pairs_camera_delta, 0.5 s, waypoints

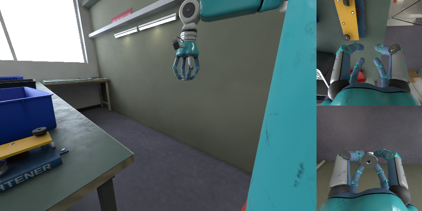R 111 -117 478, -1 95 31, -9 -31 95, 33, tips 0 -23 122, 22 0 122, 0 22 123, -24 0 122. L -395 28 49, 0 95 31, 100 -1 5, 38, tips 0 26 123, 25 0 123, 0 -26 123, -25 0 123. Base. Head -50 18. Camera 235, 0 -95 -31

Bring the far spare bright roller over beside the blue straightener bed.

R: position x=+2 y=-1 z=-2 rotation rx=-0.3 ry=-0.4 rz=+0.5 grip=-14 thumb thumb_x=+0 thumb_y=+21 thumb_z=-11 index index_x=-29 index_y=+2 index_z=-17 middle middle_x=+1 middle_y=-29 middle_z=-16 ring ring_x=+30 ring_y=+2 ring_z=-17 | L: position x=+1 y=+0 z=-1 rotation rx=-0.1 ry=-0.2 rz=+0.0 grip=+1 thumb thumb_x=+0 thumb_y=+0 thumb_z=+0 index index_x=+0 index_y=+0 index_z=+0 middle middle_x=+0 middle_y=+0 middle_z=+0 ring ring_x=+0 ring_y=+0 ring_z=+0 | base forward=+49 left=+1 turn_left=-3.3
